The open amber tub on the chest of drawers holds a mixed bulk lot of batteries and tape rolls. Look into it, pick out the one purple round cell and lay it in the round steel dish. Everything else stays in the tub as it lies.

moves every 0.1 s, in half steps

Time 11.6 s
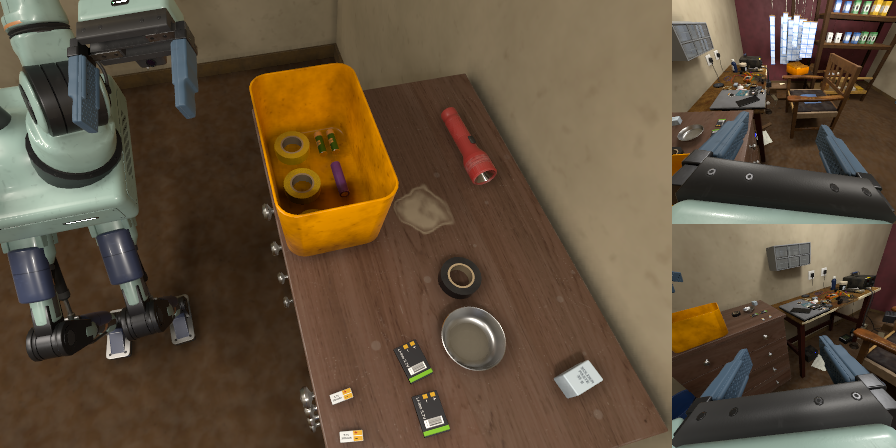C561 R369605272594523474475494403094e285554346 L451586326514528405401513490094e384567428

L500500500500500500494
L509506506503498500500
L522514516507496503488
L545530532515492504500
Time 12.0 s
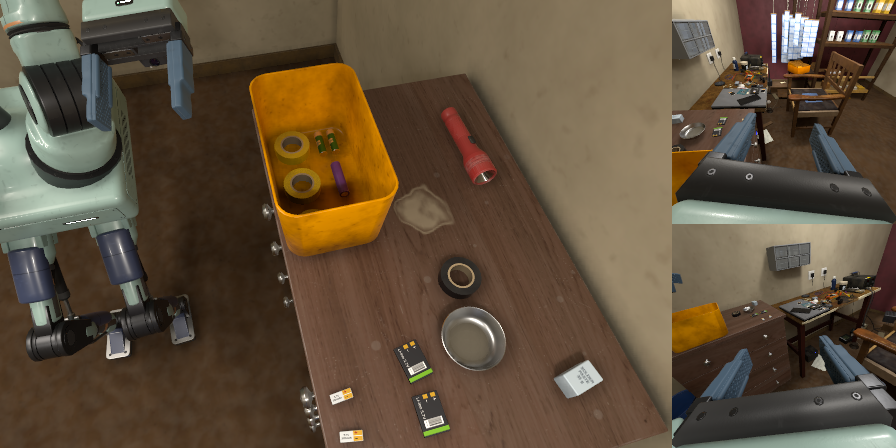C561 R369605272594523474475494403094e285554346 L453587327514529405401513489076e384567427

L567544548522490506486
L587556563529486509500
L601566575534484510486
L609572582537482510500
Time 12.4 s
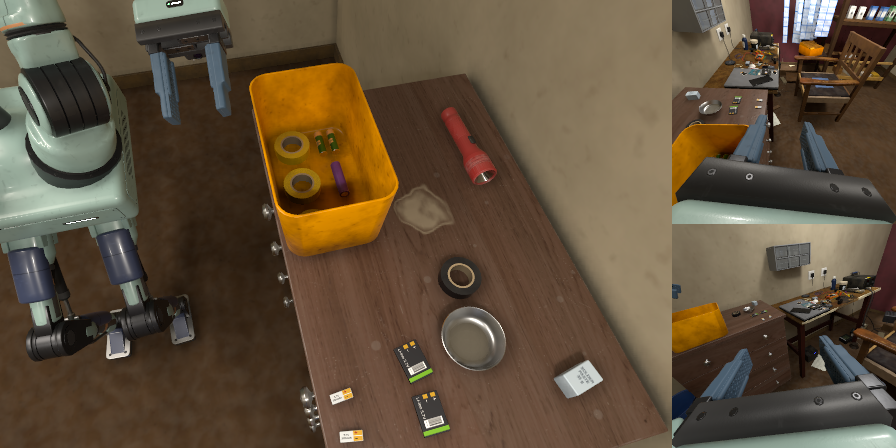C561 R369605272594523474475494403094e285554346 L466595337519543412402511484048e386562421

L613574584539482509489
L611578585539482509500
L610582584539480509493
L604588583539480509500
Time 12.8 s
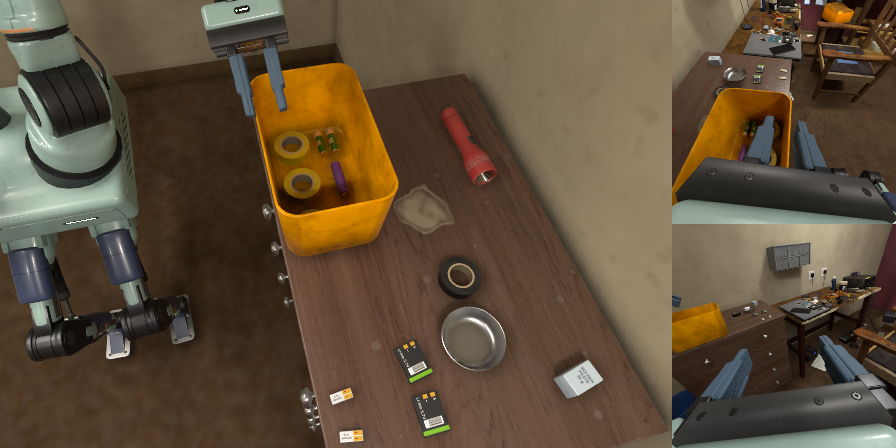C561 R369605272594523474475494403094e285554346 L483607350524561425403509477030e396557412

L599596579537480510500
L592600572537482510500e584488439
L582604566537482510500e584492439
L570596556533484508500
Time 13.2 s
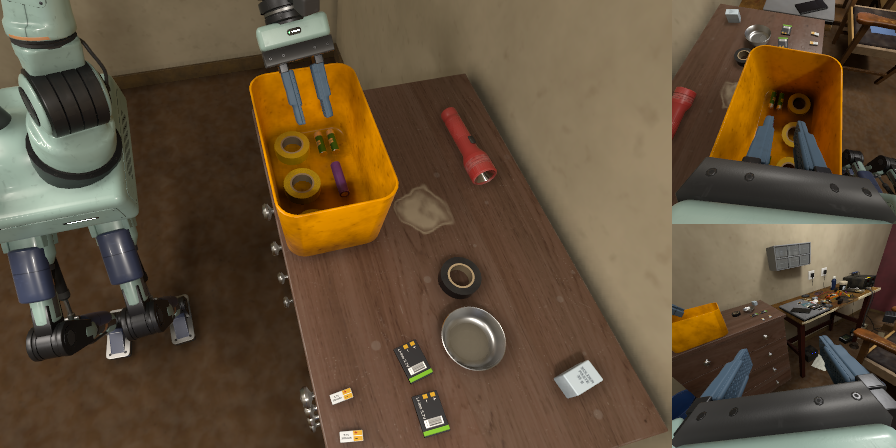C561 R369605272594523474475494403094e285555346 L496620360526574438405509470030e409554402

L556584546527486507500
L537560530520490503500
L520536518
hold
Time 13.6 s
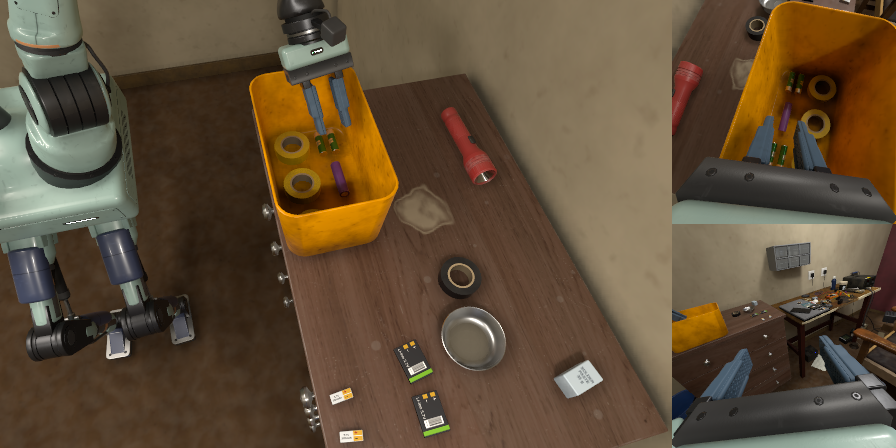C561 R369605272594523474475494403094e285554346 L503632366528582450407510466030e418554395

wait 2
L500500500
hold
L503510493
L506530481
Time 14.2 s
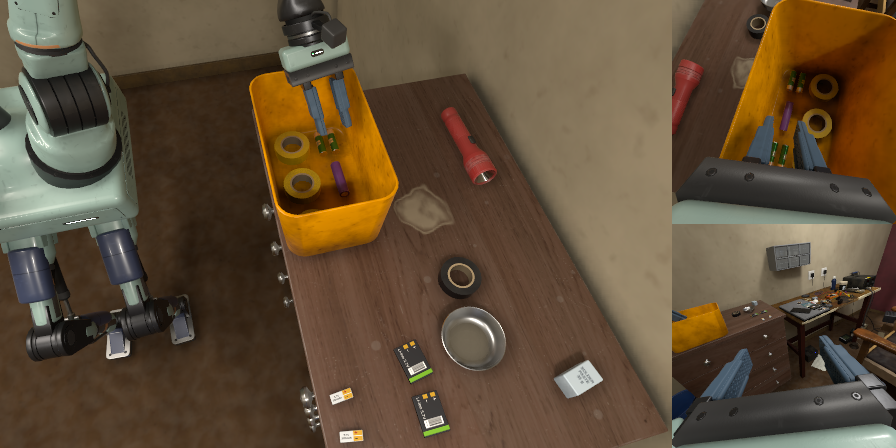C561 R369605272594523474475494403094e285554346 L503633366528582450407511465030e418554395

L507556465
L510578453501500502500
L512588452
L513590461
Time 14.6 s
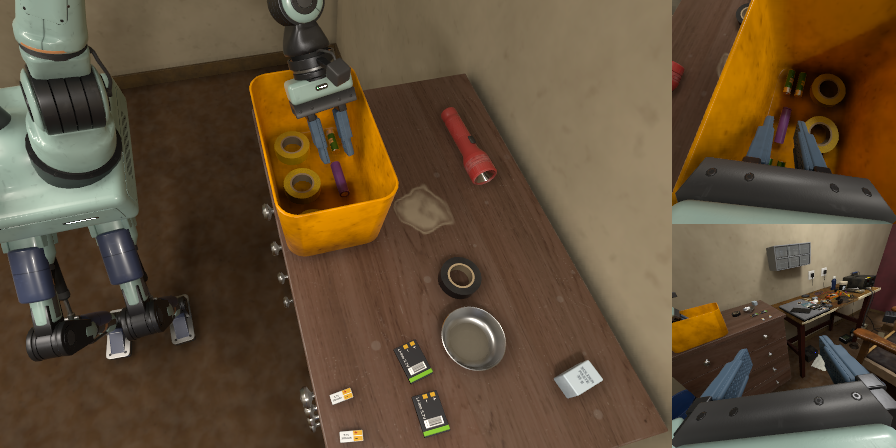C561 R369605272594523474475494403094e285554346 L505644359527583451407510465030e424555391

L513578473500500500500
L511562485e545516460
L509542491e531512471
L505524496
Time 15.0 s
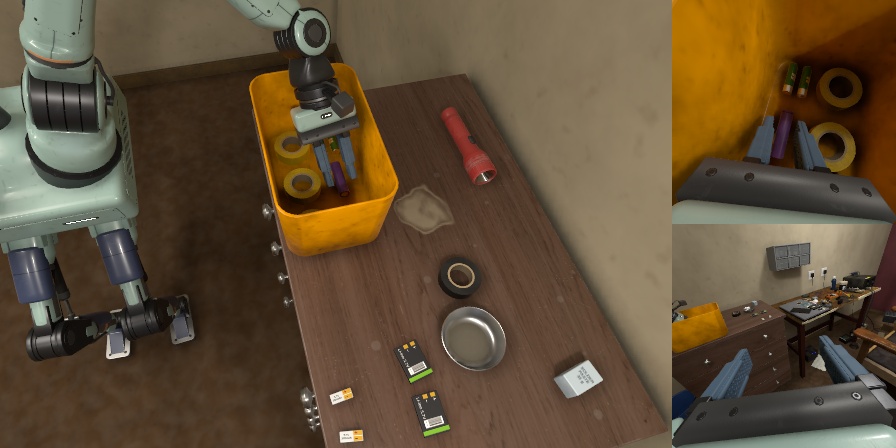C561 R369605272594523474475494403094e285554346 L506654356527582450407510466030e432558384

L502512499
hold
hold
L500502500500500500470
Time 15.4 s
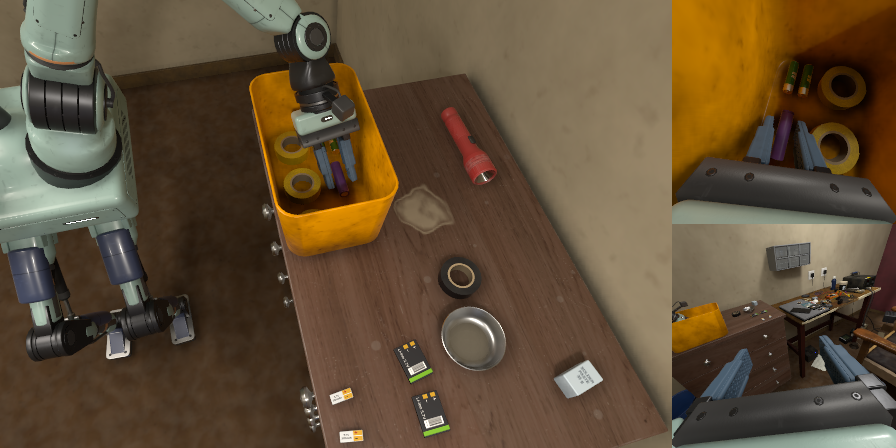C561 R369605272594523474475494403094e285554346 L506654356527582450407510465030e433558383

hold
hold
L500500500
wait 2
L500496500
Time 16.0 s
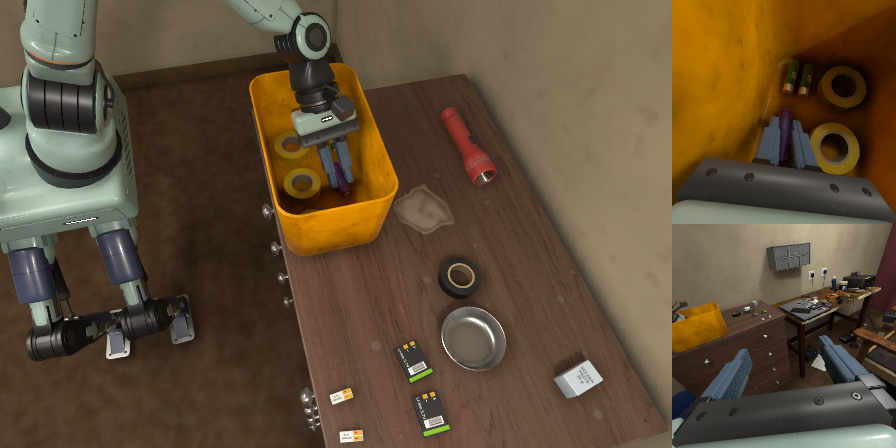C561 R369605272594523474475494403094e285554346 L507655356527582450407510465017e433558383

L497478500
L494454499
L492422499
L492396496499500498500
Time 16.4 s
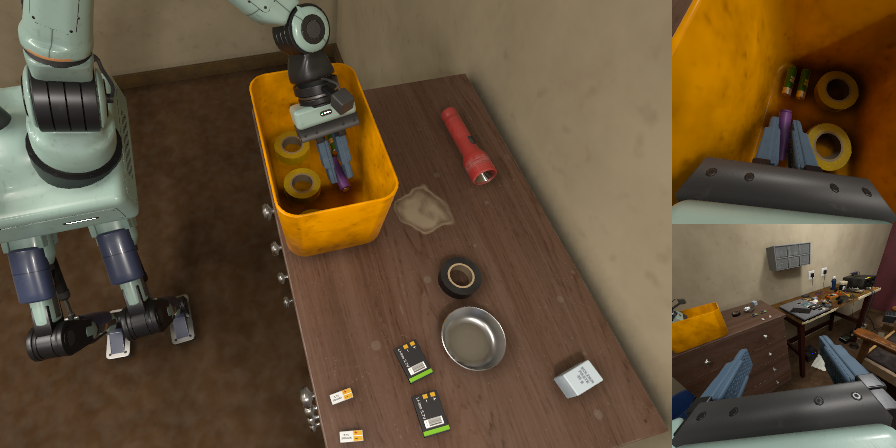C561 R369605272594523474475494403094e285554346 L506650356527583451407510465017e429557386

L499378488496498498500
L507370475492494496500
L521366458485490493500
L535368440480488492500
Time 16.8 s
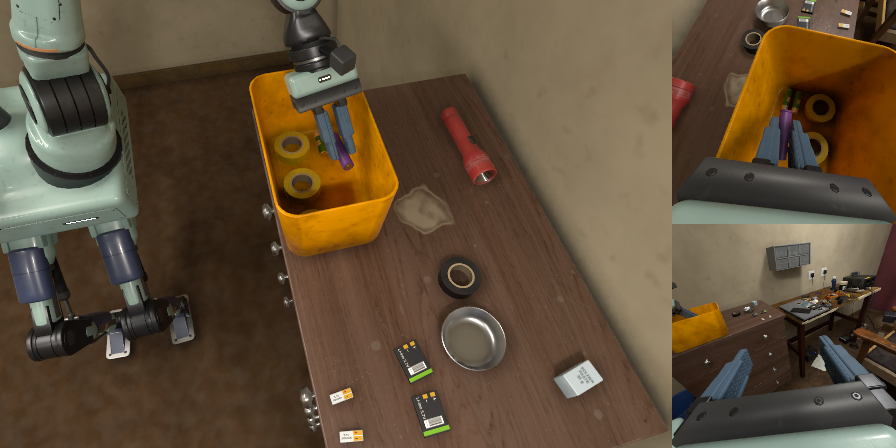C561 R369605272594523474475494404094e285554346 L506633354529581449407511464017e420554391

L552382418476484490500
L565400402477480492500
L576428386478476494500
L583452379481474494500
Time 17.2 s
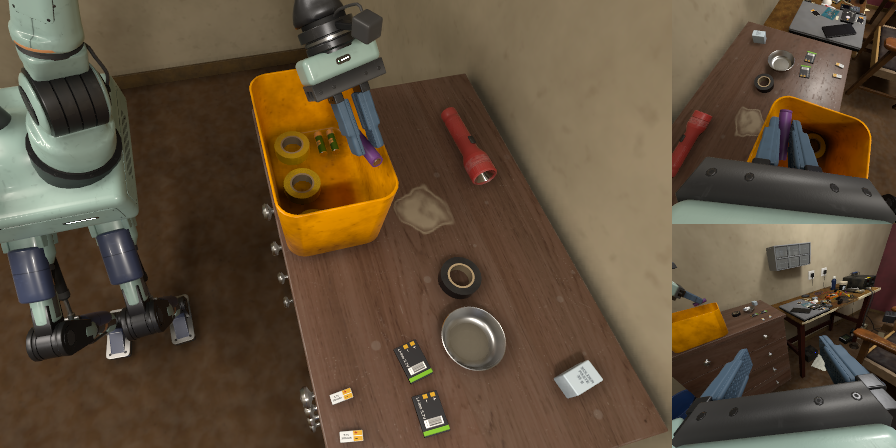C561 R369605272594523474475494404094e285554346 L514615342537574443411510455017e421554388

L586478373483472497500
L588498372486472498500
L588520372488472501500
L586540376491472501500
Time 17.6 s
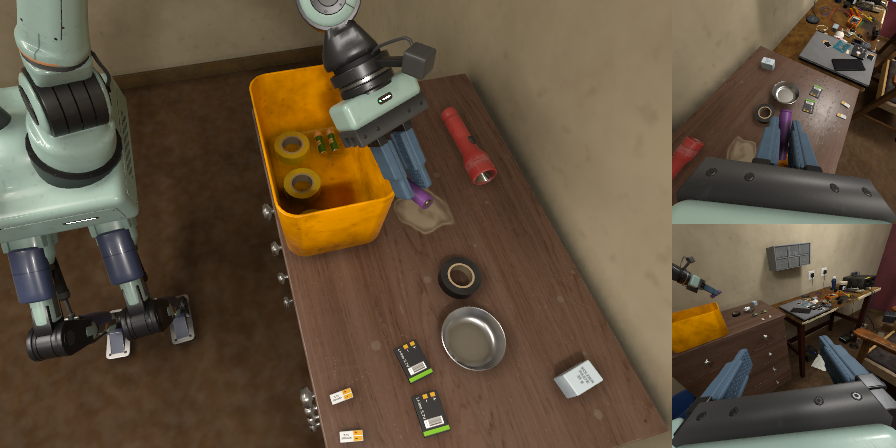C561 R369605272594523474475494404094e285554346 L529612321547568444420506440017e430557375

L580564385494474505500
L573584396497476507500
L563600410499478508500
L554610424503482510500
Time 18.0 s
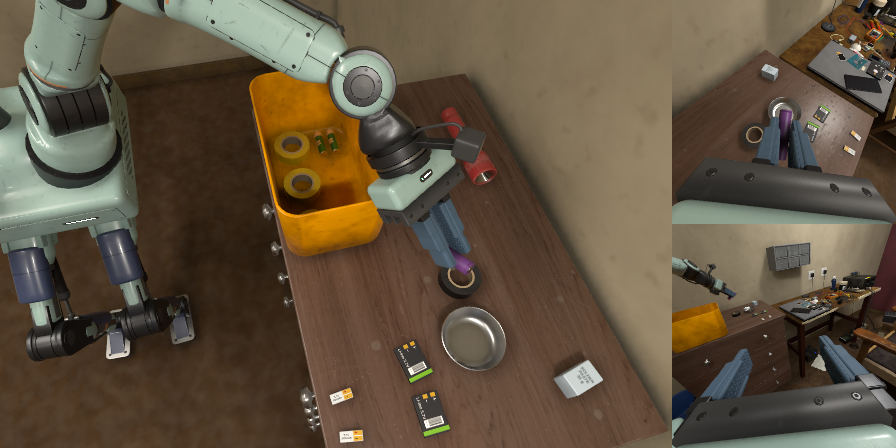C561 R369605272594523474475494404094e285554346 L540622304552568449429502430017e441566358

L541604441504486509500
L530588459505490506500
L517556475504492505500
L509530489
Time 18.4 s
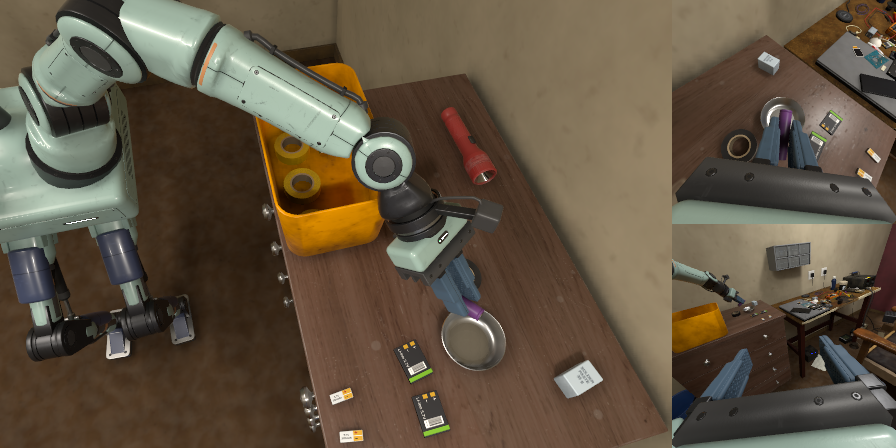C561 R369605272594523474475494404094e285554346 L546637296552572454433500425017e447575347

hold
L502502499500500500500
hold
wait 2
L509510491
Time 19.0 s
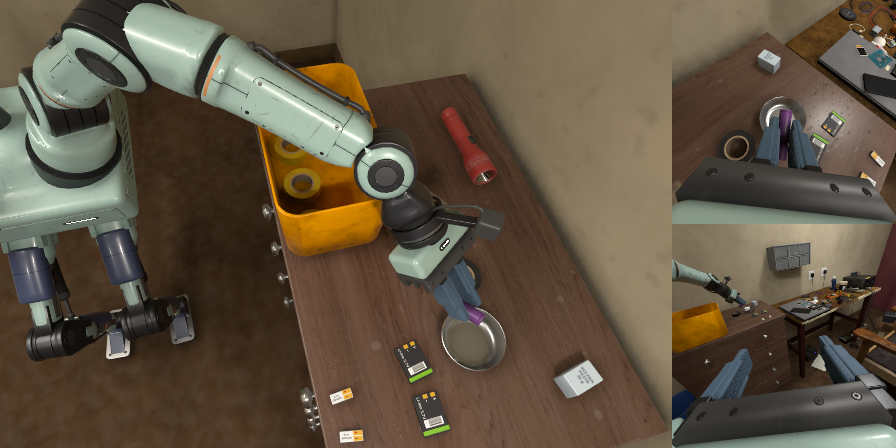C561 R369605272594523474475494403094e285554346 L547638295552572454434500425017e448576346

L520520480
L534536468
L541544461
L537552466
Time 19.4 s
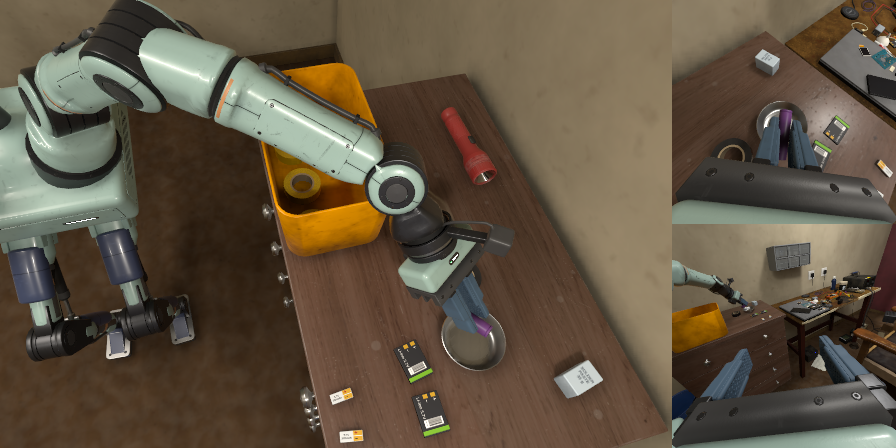C561 R369605272594523474475494403094e285554346 L551642291552572454434500425017e451582343

L528556474
L517550485
L509542491
L505526496
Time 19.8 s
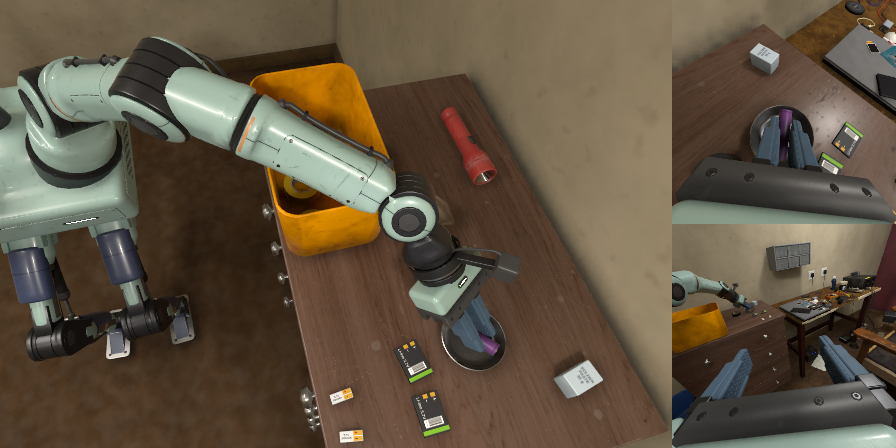C561 R369605272594523474475494403094e285554346 L554650288552572454434500425017e455590340

hold
hold
hold
hold
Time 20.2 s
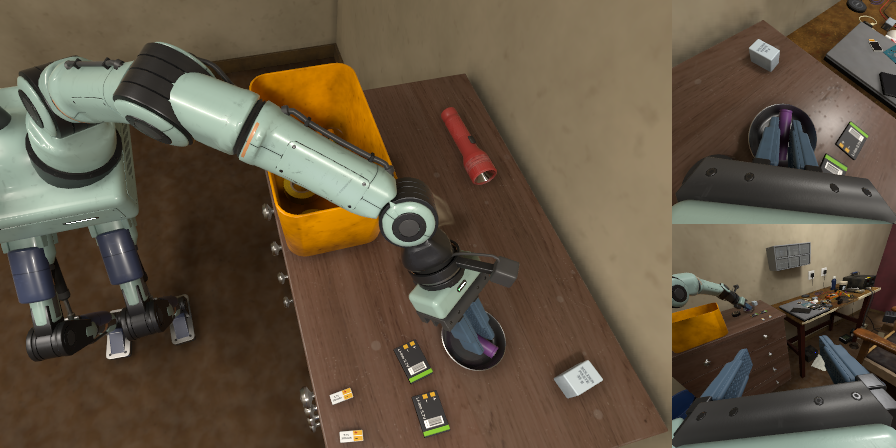C561 R369605272594523474475494403094e285554346 L554652288552572454434500425017e456591340

L500500500500500500515
hold
hold
hold
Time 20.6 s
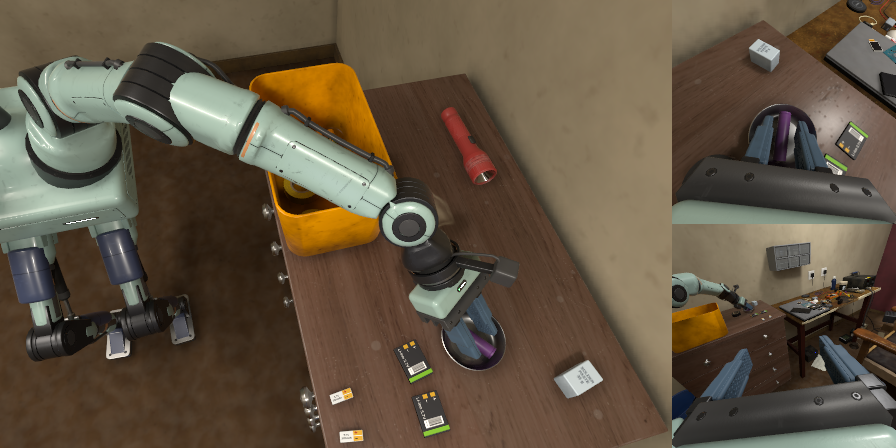C561 R369605272594523474475494403094e285554346 L554652288552572454434500425032e456591340

L497488502
L492468506
L485440513499500498514
L477412519498500497500
